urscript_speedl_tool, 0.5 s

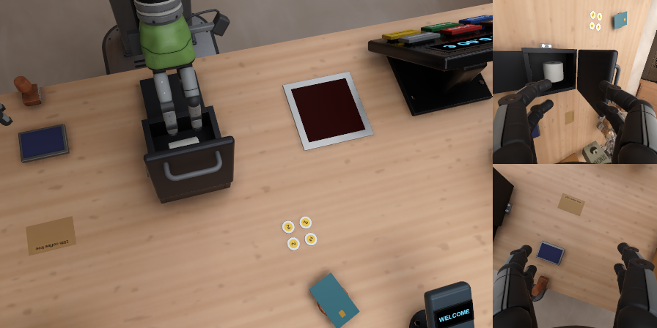R -407 652 266, 18 95 -26, -80 -1 -60, 126, tips 18 -74 147, 18 74 147, -18 74 147, -18 -74 147. L -58 605 306, 12 88 -45, 23 -47 -85, 72, tips 19 44 146, 18 -43 147, -18 -44 147, -18 44 147. Camera 827, 7 94 33, 100 -8 0

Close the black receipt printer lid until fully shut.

speedl(in_tool([0.001, 0.000, 0.001, 0.00, 0.00, 0.00]), a=5) # right
rq_move(0) # right
set_thumb([0.000, 0.000, 0.000]) # right
set_index([0.000, 0.000, 0.000]) # right
set_middle([0.000, 0.000, 0.000]) # right
set_ring([0.000, 0.000, 0.000]) # right
speedl(in_tool([0.000, 0.113, 0.096, 0.00, 0.00, 0.00]), a=5) # left
rq_move(64) # left
set_thumb([0.000, 0.010, 0.000]) # left
set_index([0.000, -0.011, 0.000]) # left
set_middle([0.000, -0.010, 0.000]) # left
set_ring([0.000, 0.012, 0.000]) # left
